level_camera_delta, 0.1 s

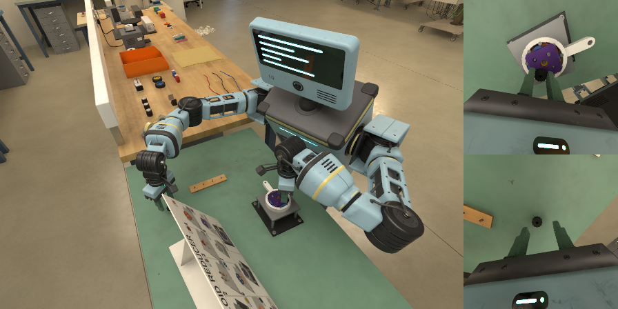R -283 749 568, 0 100 -1, -44 -1 -90, 48. L 147 698 540, 1 100 0, 21 0 98, 23. Base. Camera 809, -3 68 74, 100 5 0

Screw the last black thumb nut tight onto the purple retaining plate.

R500500500 L500499501500501500511 B500500500
